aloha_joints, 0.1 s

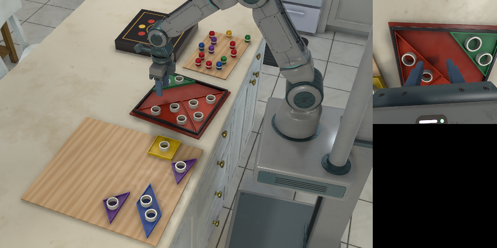R joints -4 25 -7 109 4 46 1, 536 -10 72, 1 1 -100, -10 -99 -1, 47. Torso joints 536. Base. Camera 142 1175 1096, 18 -70 -69, -97 -25 0
[-0.070, 0.429, -0.116, 1.896, 0.075, 0.808, 0.015, 0.42, 0.536, 0.000, 0.000, 0.000]

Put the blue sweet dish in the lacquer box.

[-0.188, 0.411, -0.094, 1.925, 0.064, 0.800, 0.148, 0.42, 0.536, 0.000, 0.000, 0.000]
